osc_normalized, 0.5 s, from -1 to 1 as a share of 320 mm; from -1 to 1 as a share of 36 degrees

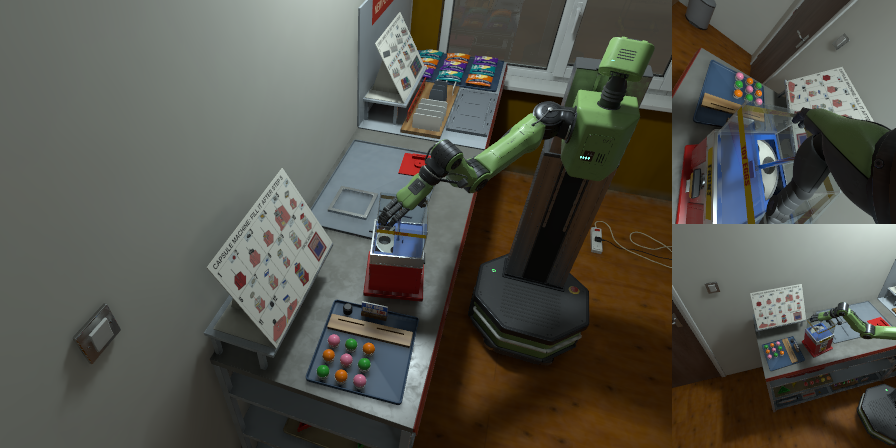R 605 -514 269, -14 -22 -96, 87 -50 -1, 96, tips 15 -29 112, 21 130 107, 5 131 108, -9 131 103. Base. Camera 1659 -312 1210, -69 -28 -67, -35 94 -2

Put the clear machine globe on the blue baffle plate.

[-0.005, -0.005, -0.010, 0.000, 0.000, 0.000, -1.00, 0.000, 0.000, 0.000, -0.001, 0.000, 0.005, 0.000, 0.000, 0.000, 0.000, 0.000, 0.000, 0.000, 0.000, 0.000]
